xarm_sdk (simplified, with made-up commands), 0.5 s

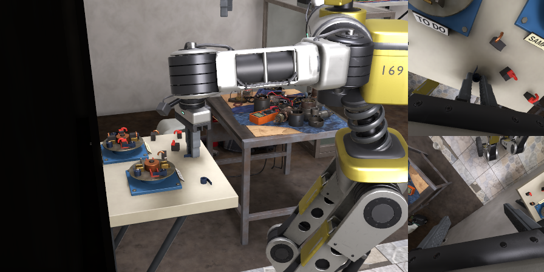R 345 -314 306, 0 0 -100, 0 100 0, 110. L 379 80 15, 0 0 -100, 59 -81 0, 16. Base. Camera 168 1118 511, 16 -90 -40, -99 -17 -1
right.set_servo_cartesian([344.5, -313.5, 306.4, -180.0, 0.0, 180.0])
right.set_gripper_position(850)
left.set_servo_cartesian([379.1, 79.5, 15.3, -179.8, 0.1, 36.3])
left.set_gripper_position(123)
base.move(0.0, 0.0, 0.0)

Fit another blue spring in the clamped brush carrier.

left.set_servo_cartesian([378.7, 80.5, 25.3, -180.0, -0.2, 36.7])
left.set_gripper_position(0)
